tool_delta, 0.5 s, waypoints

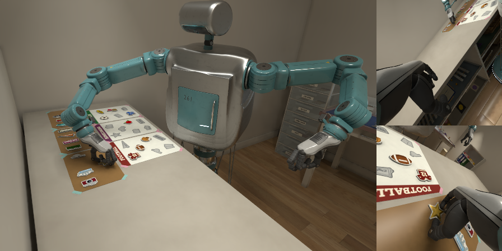R -298 538 757, 0 100 1, 93 0 -37, 20, tips 16 20 106, 17 68 108, 6 44 74. L 389 403 595, 0 100 0, 94 0 33, 28, tips 16 -17 107, 16 -76 107, 6 -44 75. Base. Camera 535, 3 41 91, 100 -7 0

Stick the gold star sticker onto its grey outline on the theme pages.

R500499499500500500481t501509498i501493497m500500495 L500500500500500500501t500500499i500500500m500500500 B500500500
